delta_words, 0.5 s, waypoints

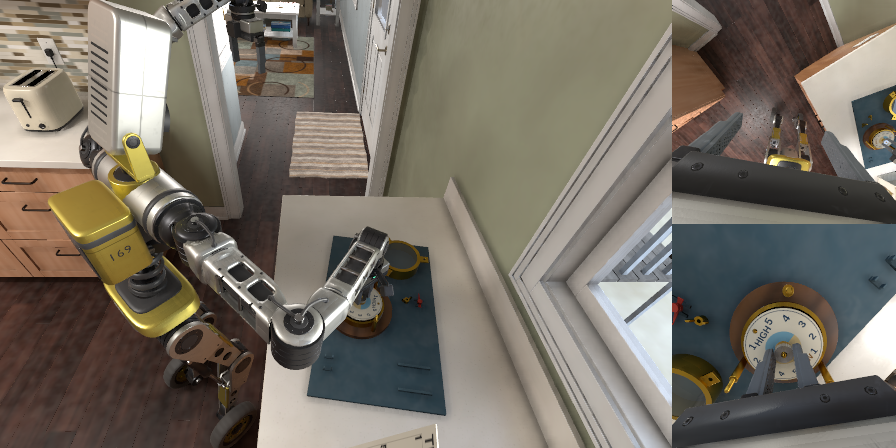R 115 773 534, 0 100 0, -77 0 -64, 25. L -236 381 1070, 0 100 0, 74 0 -67, 110. Base. Camera 846, 4 69 72, 100 -6 0

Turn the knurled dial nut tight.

R up 1 cw 50 close 10 L down 1 B499500500
